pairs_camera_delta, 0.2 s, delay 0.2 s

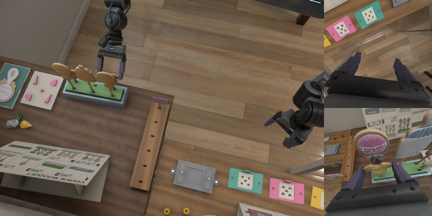R -207 -134 1119, -16 93 34, -98 -19 6, 77. L 423 91 1009, -11 35 93, -67 -72 19, 94. Base. Camera 1194, 1 -36 -93

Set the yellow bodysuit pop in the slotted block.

R: position x=+0 y=+11 z=+29 rotation rx=+0.3 ry=-0.3 rz=+0.0 grip=-8 | L: position x=+0 y=+0 z=+0 | base forward=+0 left=+0 turn_left=+0.0
